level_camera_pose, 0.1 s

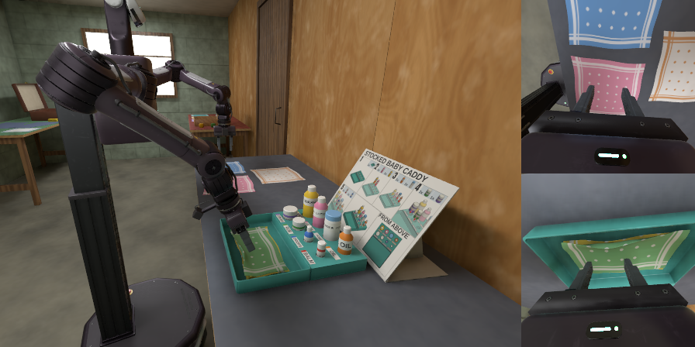R -32 427 660, 37 92 10, -27 0 96, 58. L -185 323 1371, 1 100 0, 98 -1 20, 50. Base. Camera 493, 0 32 95, 100 -1 0
R492607415537592510473500596058 L454581593501600500598499520050 B500500500

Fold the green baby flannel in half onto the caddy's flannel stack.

R492607415536593510473499596055
